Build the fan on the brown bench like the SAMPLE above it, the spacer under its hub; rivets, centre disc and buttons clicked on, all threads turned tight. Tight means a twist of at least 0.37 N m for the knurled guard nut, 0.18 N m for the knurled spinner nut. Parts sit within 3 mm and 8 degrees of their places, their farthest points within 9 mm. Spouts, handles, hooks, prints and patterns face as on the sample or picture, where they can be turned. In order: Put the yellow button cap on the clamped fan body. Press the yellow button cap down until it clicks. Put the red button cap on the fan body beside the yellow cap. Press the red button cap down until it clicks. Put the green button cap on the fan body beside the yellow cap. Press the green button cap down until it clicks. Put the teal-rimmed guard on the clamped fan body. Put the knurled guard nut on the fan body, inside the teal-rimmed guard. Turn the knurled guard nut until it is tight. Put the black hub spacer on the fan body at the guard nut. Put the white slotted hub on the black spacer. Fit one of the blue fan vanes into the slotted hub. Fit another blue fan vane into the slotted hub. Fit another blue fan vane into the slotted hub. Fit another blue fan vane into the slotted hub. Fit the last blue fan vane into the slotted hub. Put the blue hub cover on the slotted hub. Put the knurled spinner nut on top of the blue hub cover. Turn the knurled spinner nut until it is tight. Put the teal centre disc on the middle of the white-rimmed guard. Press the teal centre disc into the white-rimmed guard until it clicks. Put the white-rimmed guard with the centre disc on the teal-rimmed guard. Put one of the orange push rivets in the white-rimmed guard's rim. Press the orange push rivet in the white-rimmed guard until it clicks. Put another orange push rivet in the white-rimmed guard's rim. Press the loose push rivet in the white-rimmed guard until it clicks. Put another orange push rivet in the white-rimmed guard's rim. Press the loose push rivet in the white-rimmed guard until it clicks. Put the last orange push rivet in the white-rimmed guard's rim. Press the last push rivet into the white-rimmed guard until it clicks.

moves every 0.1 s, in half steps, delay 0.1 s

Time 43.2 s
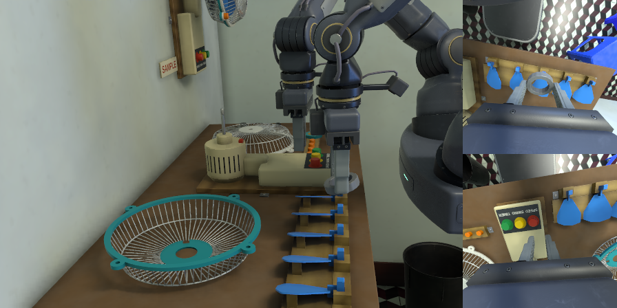C518 R527577484500600500476500403022e565480542 L535573425500600500489500401054e590461407

R484500475500464500500
R486502475500464500500
R486502475498464500500
R486500475500464500500
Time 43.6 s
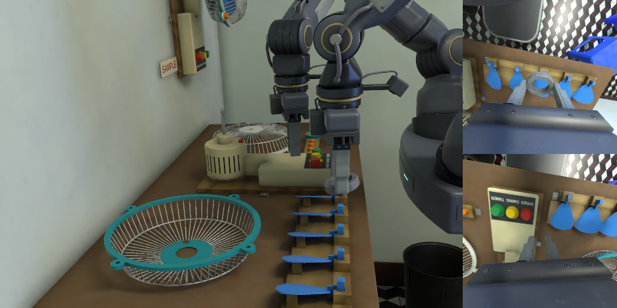C518 R523577478500600500508500400022e559486539 L535573425500600500489500401054e590461407

R486500475500464502500
R486500475500464502500e480524488
R484502477500464500500
R484502475500464500500
